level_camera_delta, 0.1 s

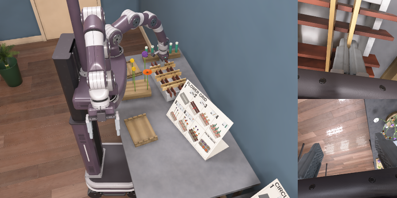R -174 867 643, 5 94 -35, 99 0 14, 94. L 101 1345 1648, -1 100 0, -37 0 93, 5. Base. Camera 1442, 0 72 69, 100 0 0

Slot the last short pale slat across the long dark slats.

R500500500 L500501500501500500515 B500500500
